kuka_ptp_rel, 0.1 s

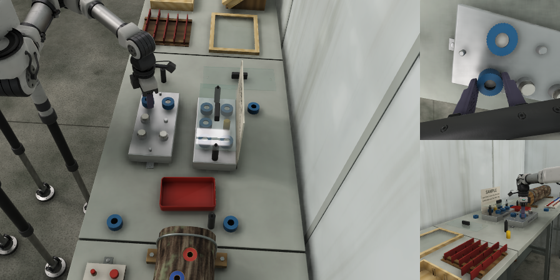R joints -109 97 93 132 87 84 -66, 497 243 68, -1 0 -100, 69 -72 0, 41. Torso joints 629. Base. Camera 956 -529 968, -18 60 -78, 94 33 4

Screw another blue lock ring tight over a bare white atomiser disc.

PTP_REL {A1 -0.11, A2 -0.09, A3 -0.04, A4 0.01, A5 0.05, A6 0.04, A7 6.39}
GRIP(34.8)
